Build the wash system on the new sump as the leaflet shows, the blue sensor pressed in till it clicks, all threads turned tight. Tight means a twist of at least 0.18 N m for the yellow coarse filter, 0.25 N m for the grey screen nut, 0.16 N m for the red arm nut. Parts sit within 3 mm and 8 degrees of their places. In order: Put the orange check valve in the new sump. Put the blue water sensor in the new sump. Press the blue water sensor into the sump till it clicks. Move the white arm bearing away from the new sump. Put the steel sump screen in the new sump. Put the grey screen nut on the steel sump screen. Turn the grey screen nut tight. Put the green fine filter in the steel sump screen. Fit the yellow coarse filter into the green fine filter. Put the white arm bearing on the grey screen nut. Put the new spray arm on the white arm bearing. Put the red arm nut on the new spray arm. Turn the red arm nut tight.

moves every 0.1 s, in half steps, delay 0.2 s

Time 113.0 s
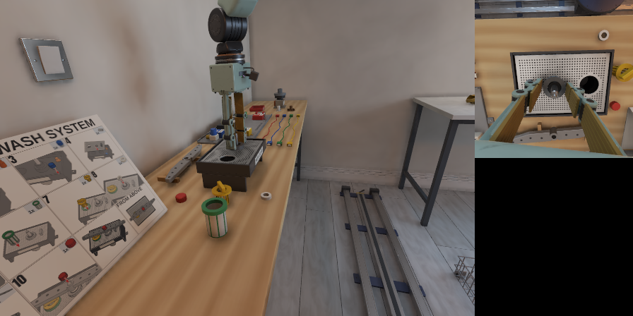C523 R496566438500600500455500411059e554402372

R500500500500418500500
R500500500499420498500
R500500500500422500500
R497500499500420500500
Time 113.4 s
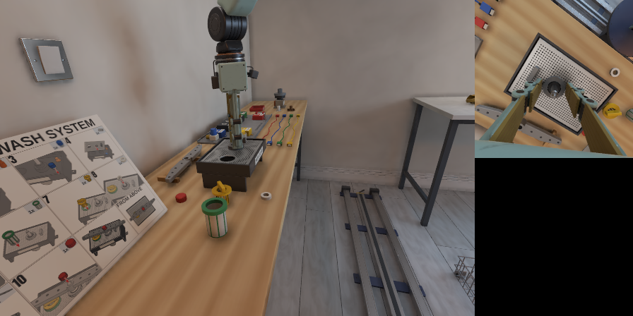C523 R496565438500600500523500403059e554402371

R500500500500420500500
R500500500500420500500
R503500501500420500500
R500500500500420500500
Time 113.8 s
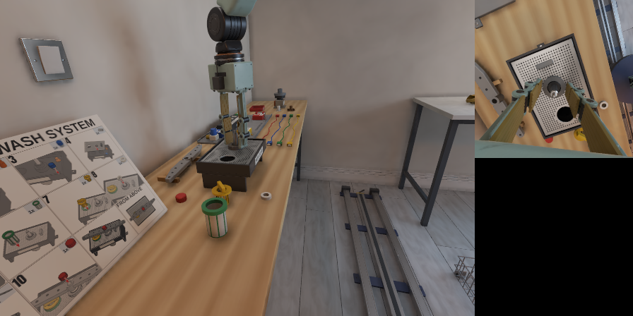C523 R496565438500600500569500428059e554402371

R500500500500420500500
R500500500500420500500
R500500500500420500500
R500500500500420500500
